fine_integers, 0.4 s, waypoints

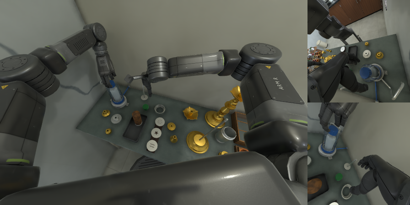R 452 -34 230, 0 0 -100, 98 19 0, 76, tips 15 1 124, 21 92 126, 4 92 126, -13 93 121, -28 93 108. L 552 180 239, 23 1 -97, 97 7 23, 77, tips 16 -1 124, 24 -94 125, 6 -92 126, -10 -42 61, -21 -40 55. Base. Head -8 55. Camera 66 -11 648, 57 -8 -82, -15 -99 0
45176,-3358,23039,20031,24186,-22,7617,1460,124,12428,2136,9238,12588,394,9245,12553,-1299,9271,12123,-2760,9268,10795,55155,17996,23898,20285,21707,2517,7739,1588,-66,12413,2353,-9376,12491,601,-9235,12558,-1025,-4179,6116,-2149,-3993,5503,0,0,0,-1478,9561

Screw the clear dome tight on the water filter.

45147,-3338,23055,20031,24182,-21,7647,1469,80,12427,2103,9282,12579,399,9272,12553,-1294,9205,12166,-2762,9516,10756,50651,16674,28676,17693,24091,2808,8036,1554,94,12414,2324,-9472,12496,600,-9435,12497,-1017,-4001,6508,-2049,-3791,5799,-7,20,5,-1460,9554
